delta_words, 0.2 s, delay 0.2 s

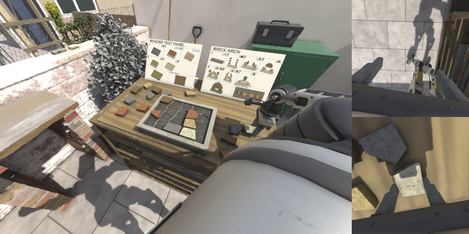R 381 460 345, 0 100 0, 42 0 91, 51. L -494 140 -90, 0 100 0, 55 0 83, 110. Base. Head -37 47. Camera 499, 0 73 68, 100 0 0

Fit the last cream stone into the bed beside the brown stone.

R left 11 up 46 away 5 ccw 5 close 10 L right 0 B500500500 E500500
